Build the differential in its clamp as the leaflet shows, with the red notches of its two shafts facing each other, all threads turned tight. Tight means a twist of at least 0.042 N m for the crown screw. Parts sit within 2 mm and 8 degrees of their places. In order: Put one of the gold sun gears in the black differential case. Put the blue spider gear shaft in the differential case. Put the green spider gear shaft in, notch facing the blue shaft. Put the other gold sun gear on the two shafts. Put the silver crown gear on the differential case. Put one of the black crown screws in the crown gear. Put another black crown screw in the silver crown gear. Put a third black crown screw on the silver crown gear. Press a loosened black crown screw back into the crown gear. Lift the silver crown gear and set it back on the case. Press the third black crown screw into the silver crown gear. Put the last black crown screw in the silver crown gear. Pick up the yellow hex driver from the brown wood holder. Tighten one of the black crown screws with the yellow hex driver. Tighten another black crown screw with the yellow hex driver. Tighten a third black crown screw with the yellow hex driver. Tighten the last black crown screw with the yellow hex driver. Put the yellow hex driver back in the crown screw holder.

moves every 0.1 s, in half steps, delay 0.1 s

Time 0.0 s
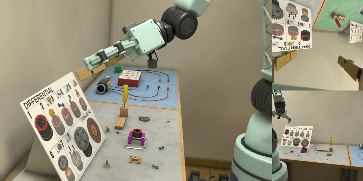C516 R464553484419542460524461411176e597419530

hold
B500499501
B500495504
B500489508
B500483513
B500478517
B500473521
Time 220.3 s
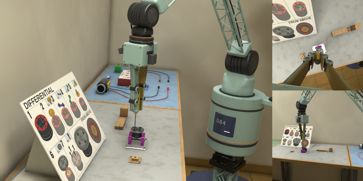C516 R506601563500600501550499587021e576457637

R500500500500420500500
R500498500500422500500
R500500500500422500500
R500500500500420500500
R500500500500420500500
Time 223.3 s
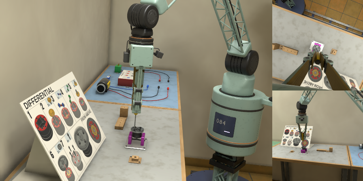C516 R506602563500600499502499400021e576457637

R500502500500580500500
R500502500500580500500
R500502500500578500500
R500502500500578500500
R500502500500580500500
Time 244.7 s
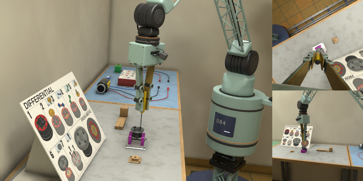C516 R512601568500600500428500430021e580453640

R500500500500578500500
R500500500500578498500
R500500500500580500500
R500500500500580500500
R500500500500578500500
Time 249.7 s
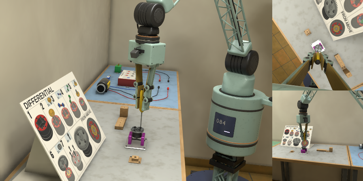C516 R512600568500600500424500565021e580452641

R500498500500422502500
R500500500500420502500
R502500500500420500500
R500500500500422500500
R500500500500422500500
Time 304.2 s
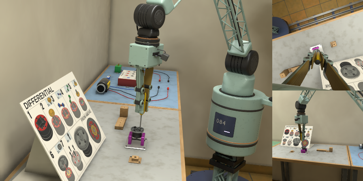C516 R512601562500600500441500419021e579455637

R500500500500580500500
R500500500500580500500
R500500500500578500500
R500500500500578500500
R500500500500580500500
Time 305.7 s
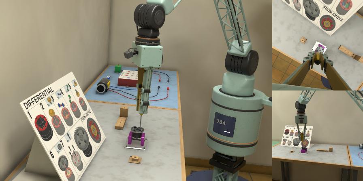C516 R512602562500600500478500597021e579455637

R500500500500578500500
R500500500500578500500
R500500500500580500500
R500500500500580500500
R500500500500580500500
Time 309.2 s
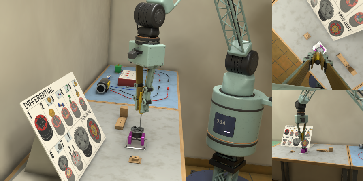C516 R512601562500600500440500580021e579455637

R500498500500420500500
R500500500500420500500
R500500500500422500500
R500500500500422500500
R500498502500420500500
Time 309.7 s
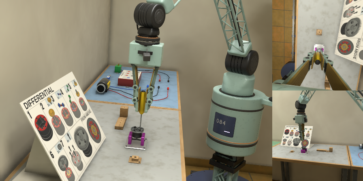C516 R512601562500600500400500509021e579455637

R500500500500420500500
R500500500500422500500
R500500500500422500500
R500500500500420500500
R500500500500420500500
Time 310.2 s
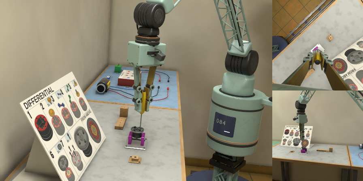C516 R512600562500600500422500438021e579455637

R500500500500420500500
R500500500500420500500
R500500500500422500500
R500500500500422500500
R500500500500426500500
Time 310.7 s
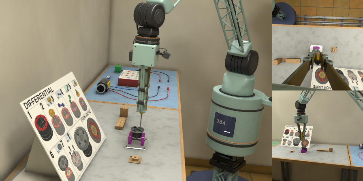C516 R512601562500600500487500401021e579455637

R498504500500454500500
R500508500
R500506500
R500502500500500500500
hold
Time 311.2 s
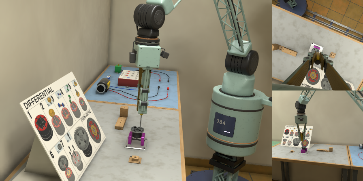C516 R512602562500600500515500401021e579455637

hold
R500500500500534500500
R500500500500568500500
R500500500500578500500
R500500500500578500500
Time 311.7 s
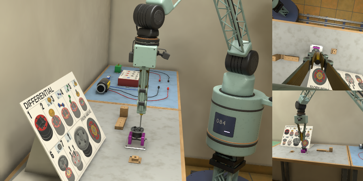C516 R512602562500600500482500402021e579455637

R500500500500578500500
R500500500500578500500
R500500500500578500500
R500500500500578500500
R500500500500580500500
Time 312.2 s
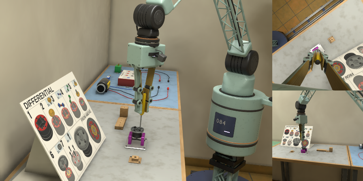C516 R512602562500600500425500434021e579455637

R500500500500580500500
R500500500500578500500
R500500500500578500500
R500500500500580500500
R500500500500580500500
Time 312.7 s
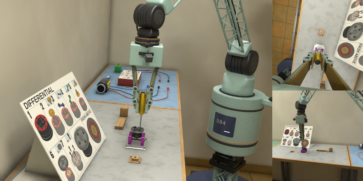C516 R512602562500600500400500505021e579455637

R500500500500578500500
R500500500500578500500
R500500500500580500500
R500500500500580500500
R500500500500578500500
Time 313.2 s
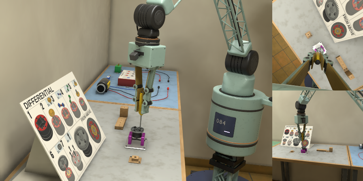C516 R512602562500600500437500578021e579455637

R500500500500578500500
R500500500500580500500
R500500500500580500500
R500500500500580500500
R500500500500580500500
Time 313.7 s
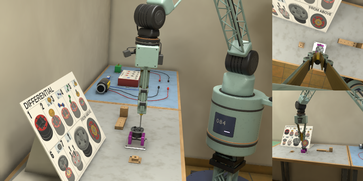C516 R512602562500600500508500600021e579455637

R500500500500578500500
R500500500500578500500
R500500500500580500500
R500500500500580500500
R498500500500578500500
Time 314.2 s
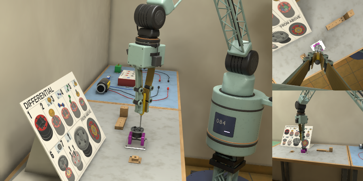C516 R512602562500600500575500566021e579455637

R500500500500578500500
R500500502498580500500
R500500502498580500500
R500500500500578500500
R500500498502578498500
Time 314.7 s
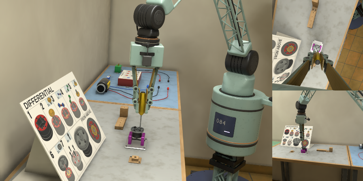C516 R512602563500600499600500496021e579455637

R500500500502574500500
R500496500498546500500
R500492502498510500500
R500492500500468500500
R500494500500436500500
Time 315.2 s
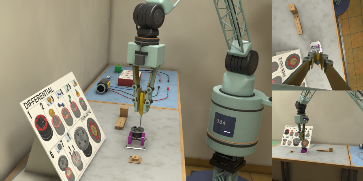C516 R512601563500600500591500459021e579455637

R500500498500422500500
R500500500500422500500
R500500500500422500500
R500500500500422500500
R500500500500422500500
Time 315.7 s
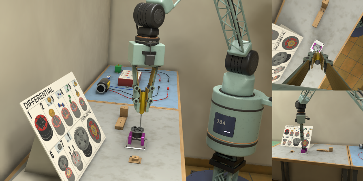C516 R512601562500600500595500531021e579455637

R500500500500422500500
R500500500500422500500
R500500500500422500500
R500500500500420500500
R500500500500420500500
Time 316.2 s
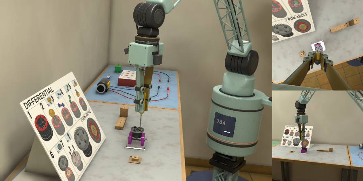C516 R512601562500600500548500588021e579455637

R500500500500422500500
R502500500500422500500
R502498500500420500500
R500498500500420502500
R500500500500422500500
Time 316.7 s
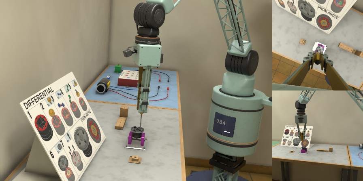C516 R512601562500600500474500596021e579455637

R500500500500422500500
R500500500500420500500
R500500500500420500500
R500500500500422500500
R500500502500422500500
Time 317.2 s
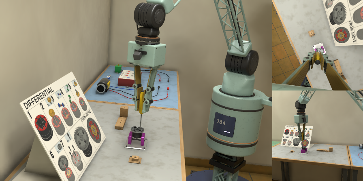C516 R512601562500600500414500552021e579455637

R500498502500420500500
R500500500500420500500
R500500500500420500500
R500500500500422500500
R500500500500422500500
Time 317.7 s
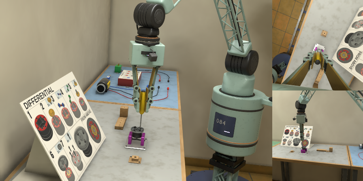C516 R512601562500600500402500478021e579455637

R500500500500420502500
R500500500500420500500
R500498500500422500500
R498500500500422500500
R500500500500420500500
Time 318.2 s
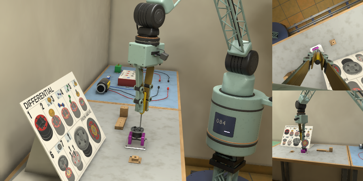C516 R512601562500600500444500417021e579455637

R500500500500420500500
R500500500500422500500
R500500500500428500500
R500504500500454500500
R500508500
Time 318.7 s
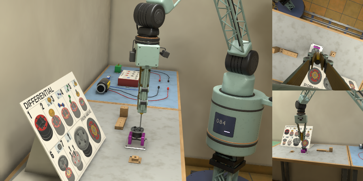C516 R512601562500600500512500401021e579455637

R500506500500498500500
hold
hold
R500500500500534500500
R500500500500568500500
R500500500500578500500
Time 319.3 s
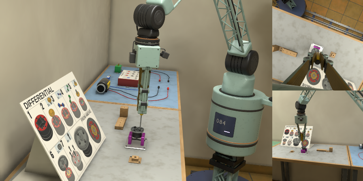C516 R512602562500600500505500400021e579455637

R500500500500578500500
R500500500500578500500
R500500500500578500500
R500500500500578500500
R500500500500578500500
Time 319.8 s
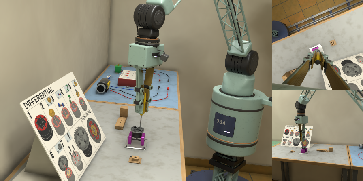C516 R512602562500600500435500424021e579455637

R500500500500578500500
R500500500500580500500
R500500500500580500500
R500500500500578500500
R500500500500578500500
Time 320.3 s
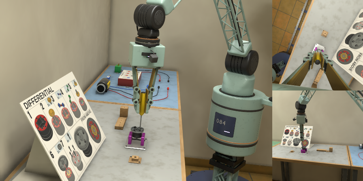C516 R512602562500600500402500482021e579455637

R500500500500580500500
R500500500500580500500
R500500500500578500500
R500500500500578500500
R500500500500580500500
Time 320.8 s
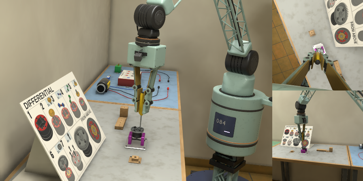C516 R512602562500600500421500561021e579455637

R500500500500580500500
R500500500500580500500
R500500500500578500500
R500500500500578500500
R498500500500580500500
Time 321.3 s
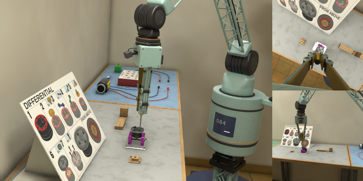C516 R512602562500600500478500597021e579455637

R498500500500580498500
R500500500500578500500
R500500502500578502500
R500500502500580502500
R500500500500580498500
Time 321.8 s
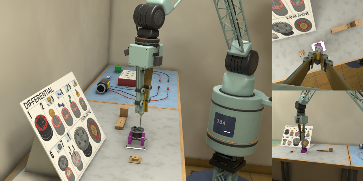C516 R512602562500600500557500582021e579455637

R500500500500580498500
R500500500500578500500
R500500500500578502500
R500500500500580500500
R500500500500580500500
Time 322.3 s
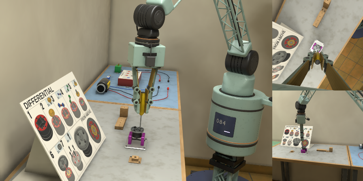C516 R512602562500600500598500520021e579455637

R500500500500578500500
R500500500500574500500
R500496500500546500500
R500492500500510500500
R500492500500468500500
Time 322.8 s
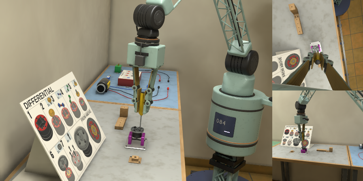C516 R512602562500600500590500456021e579455637

R500496500500436500500
R500500500500424500500
R500500500500422500500
R500500500500422500500
R500500500500422500500
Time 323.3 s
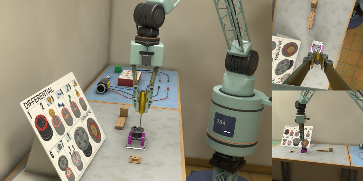C516 R512601562500600500600500509021e579455637

R500500500500422500500
R500500500500420500500
R500500500500420500500
R500498500500422500500
R500500500500422500500
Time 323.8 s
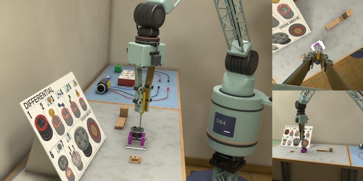C516 R512601562500600500566500575021e579455637

R500500500500420500500
R500500500500420500500
R500498500500422500500
R500500500500422500500
R500500500500422500500
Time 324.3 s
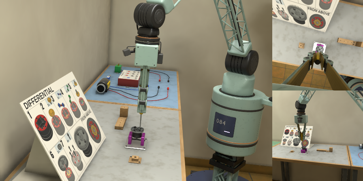C516 R512601562500600500504500600021e579455637

R500500500500420500500
R502500500500420500500
R500500500500422500500
R500500500502422500500
R500500500500420500500
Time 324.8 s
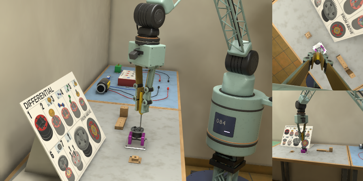C516 R512601562500600500429500570021e579455637

R500500500500420500500
R500498502500422500500
R500500500500422500500
R500500500500420500500
R500500500500420500500
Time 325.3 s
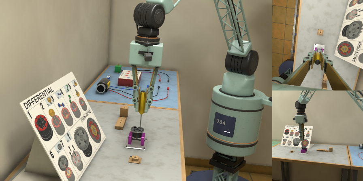C516 R512601562500600500400500509021e579455637

R500500500500420500500
R500500500500422500500
R500500500500422500500
R500498500500420500500
R500500500500420500500
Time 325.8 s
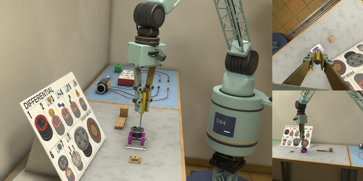C516 R512601562500600500422500438021e579455637

R500500502500422500500
R500500500500422500500
R500498500498420500500
R500500500500426500500
R500504502500456500500
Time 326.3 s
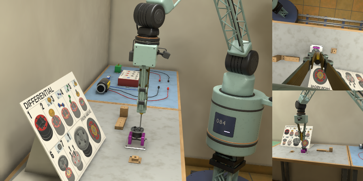C516 R512601562500600500487500401021e579455637

R500508500500486500500
R500506500500498500500
hold
hold
R500500500500532500500
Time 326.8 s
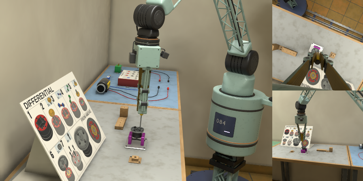C516 R512602562500600500515500401021e579455637

R500502500500566500500
R500502500500580500500
R500502500500580500500
R500500500500578500500
R500502500500578500500
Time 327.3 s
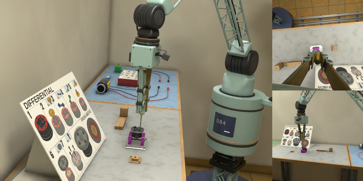C516 R512602562500600500460500408021e579455637

R500502500500580500500
R500502500500580500500
R500502500500578500500
R500502500500578500500
R500500500500580500500
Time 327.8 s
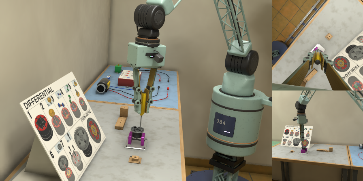C516 R512602562500600500408500461021e579455637

R500500500500580500500
R500500500500578500500
R500500500500578500500
R498502500500580500500
R498502500500580500500
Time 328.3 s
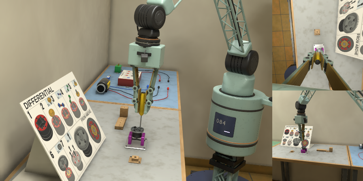C516 R512602562500600500404500528021e579455637

R498500500500578500500
R500500500500580500500
R500502500500580500500
R500502500500578500500
R500502500500578500500
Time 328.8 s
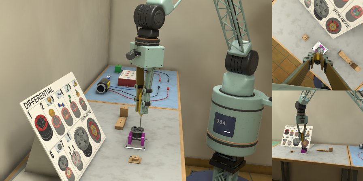C516 R512602562500600500450500587021e579455637

R500502500500580500500
R500500500500580500500
R498500500500580500500
R498500500500580500500
R498500500500578500500
